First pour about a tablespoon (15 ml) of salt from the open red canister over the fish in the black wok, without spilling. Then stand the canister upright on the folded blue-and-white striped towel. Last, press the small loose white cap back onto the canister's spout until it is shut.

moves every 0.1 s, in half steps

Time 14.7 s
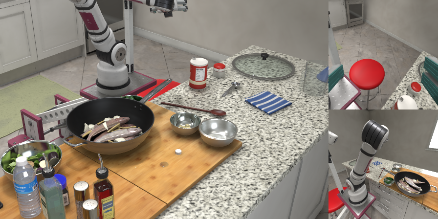C530 R514644710510541591599484496120e423613676

R498498502
R510512501496500502500
R530536501490500505500
R548560502483500507500
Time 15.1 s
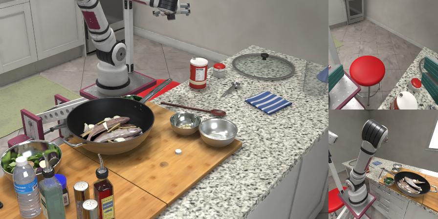C530 R518650710509545589599486497120e426612676

R560578503479500508500e574484504
R564584504477502510500e578490501
R568588502475502510500e583494497
R570588504475502508500
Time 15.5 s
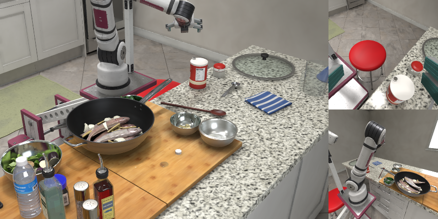C530 R533669710505559580600493499120e443610676

R570588506475504508500
R568586506475504508500
R564580506475504506500
R554568505478504504500
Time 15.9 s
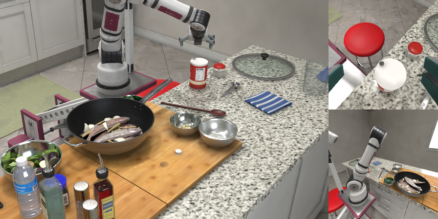C530 R547687711502572569600500498120e461613672

R542552506482504502500
R526532504
R510512503
R502500500498502498500
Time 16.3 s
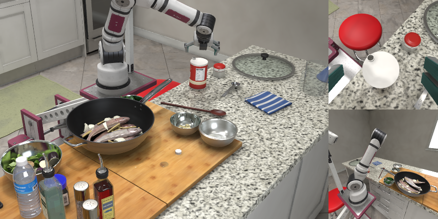C530 R552694712502576565600500497120e469615670

hold
hold
hold
hold
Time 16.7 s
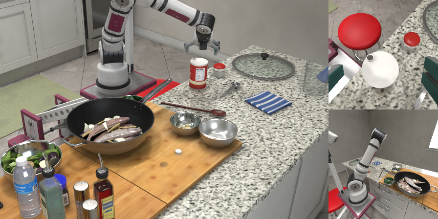C530 R552694712502576565600500496120e469615671

R496492502
hold
hold
hold
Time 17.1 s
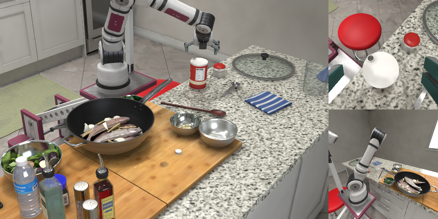C530 R552693712503576565600500496120e468615671

R492528503
R487562509
R491584515
R496594520498500500500
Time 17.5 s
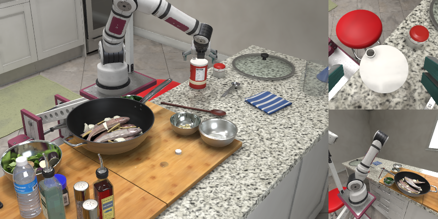C530 R550708714502576565600500497120e471618667

R498586518
R499576516
R497554510
R497536506500502500460
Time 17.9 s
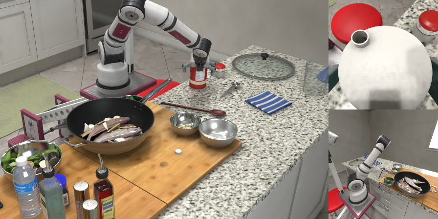C530 R550723717502576564600500497120e479625661

R498516504500502500460
R500502502498500500460
R500496500498500498460
R498496500500500498460e499494508
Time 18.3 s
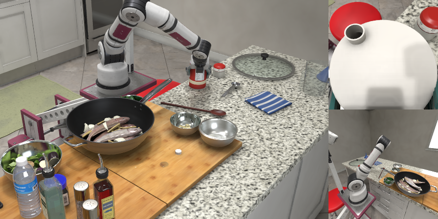C530 R550724718502577564600500496081e480626660

R498498500500500500490e501496506
R498498502498500500490
R498498502500500500490
hold
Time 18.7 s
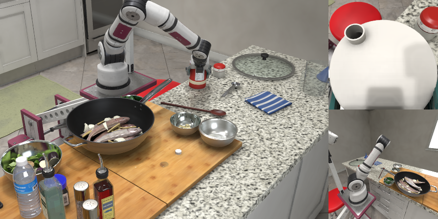C530 R550724718502577564600500496082e480626661

hold
hold
hold
hold
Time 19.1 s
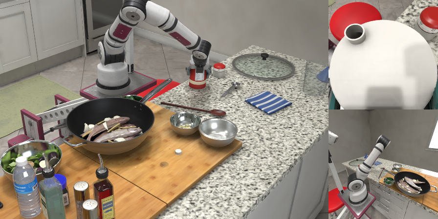C530 R550724718502577564600500496081e480626661

R499462492500504500500
R499424484500508500500
R500396478498512500500
R500386472500514500500
